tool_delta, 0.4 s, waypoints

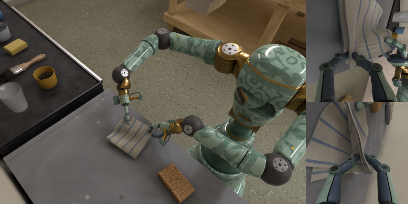R -61 679 448, 19 53 -83, 7 -85 -53, 1, tips 0 -1 96, 0 11 98. L 15 692 418, -76 61 24, -54 -79 30, 0, tips 0 -4 95, 0 -14 96. Camera 1651, 3 78 62, 100 -4 0

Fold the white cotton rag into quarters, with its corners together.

R489494492500500500499t500515490i500472483 L496506515500500500500t500487491i500522489
